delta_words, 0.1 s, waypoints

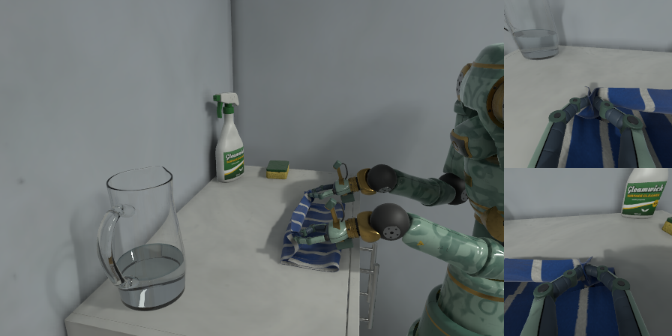R 145 369 865, -92 31 23, 25 0 97, 0, tips 0 -8 94, 0 1 95. L 85 368 644, -92 31 24, 25 1 97, 0, tips 0 9 95, 0 -1 96. Camera 415, 0 33 95, 100 1 0

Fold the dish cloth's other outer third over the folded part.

R right 37 down 10 near 11 tipaway 3 tipleft 11t500530473i500466453 L right 36 down 11 near 9 tipaway 3 tipleft 11t500466469i500535447
